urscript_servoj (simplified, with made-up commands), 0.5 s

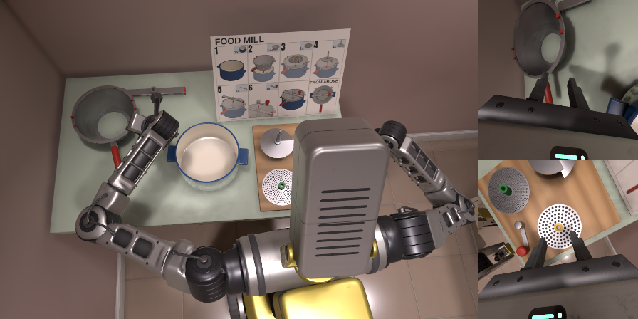R joints 9 52 -7 133 -108 97 -21, 335 -222 99, 15 34 -93, 91 -41 0, 46. L joints 63 57 -64 105 -141 98 15, 511 377 136, 38 48 -79, -28 -76 -59, 38. Torso joints 474. Base. Camera 3 175 1149, 34 -8 -94, -19 -98 1
right: servoj([0.1610, 0.9149, -0.1301, 2.3288, -1.8825, 1.6857, -0.3588])
right: rq_move(147)
left: servoj([1.0960, 0.9959, -1.1154, 1.8329, -2.4668, 1.7125, 0.2642])
left: rq_move(167)
set_torso([0.474])
set_base([0.000, 0.000, 0.0000])

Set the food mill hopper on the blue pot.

right: servoj([0.1602, 0.9152, -0.1293, 2.3284, -1.8818, 1.6853, -0.3597])
left: servoj([1.0736, 0.8817, -1.1534, 1.5239, -2.5430, 1.5089, 0.1825])
set_base([0.000, 0.000, -0.0003])
